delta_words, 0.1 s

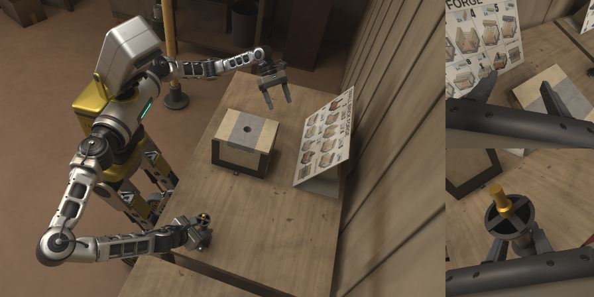R -29 1087 520, 61 60 52, 65 0 -76, 39. L 260 914 980, 36 64 -67, -88 0 -48, 77. Base. Camera 1193, 3 78 63, 100 -3 0

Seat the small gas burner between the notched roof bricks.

R right 0 close 39 L right 0 B500500500
